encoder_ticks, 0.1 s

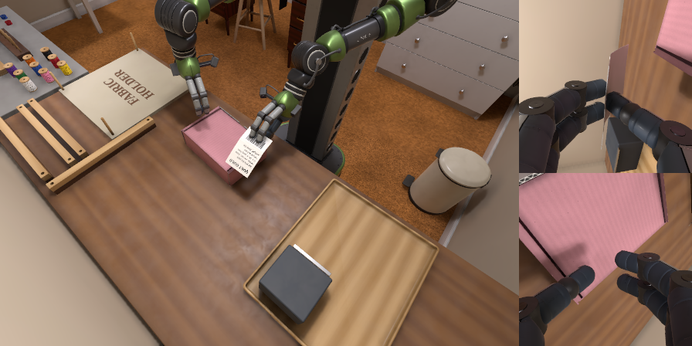R joints -10 1 92 -4 -94 -54, 502 -90 136, 28 52 -80, 34 73 60, 18, tips 0 -18 145, 12 17 147, -12 17 146. L joints -27 -20 99 -23 -47 37, 494 117 163, 98 0 -22, -22 2 -98, 0, tips 0 7 145, 12 -6 146, -12 -5 146. Torso joints 829. Base. Camera 837 398 690, -42 -33 -84, -64 77 1
1938,2058,3097,2007,980,1434,18,0,-18,145,12,17,147,-12,17,146,1744,1821,3169,1789,1514,2470,0,0,7,145,12,-6,146,-12,-5,146,829,0,0,2048

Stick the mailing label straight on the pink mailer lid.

1965,2089,3060,1971,1022,1272,19,0,-19,146,12,17,147,-12,17,147,1578,1852,3123,1674,1497,2660,0,0,-1,141,12,-1,143,-12,1,143,829,0,0,2048
